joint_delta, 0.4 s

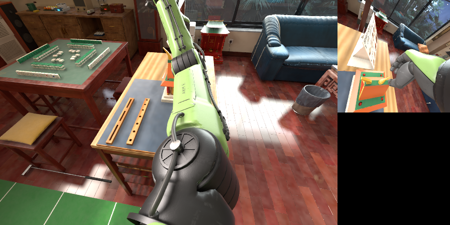R joints 59 74 54 -107 44, 271 -786 330, -8 -1 -100, -33 -94 4, 25, tips 15 27 124, 24 67 126, 6 67 125, -10 41 66. Torso joints 683. Base. Head -70 46. Camera 64 -76 602, 24 -65 -72, -94 -34 -1

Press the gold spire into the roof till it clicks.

R533514549495478501t500500500i500500500m500500500r500500500 B500500500 E500500
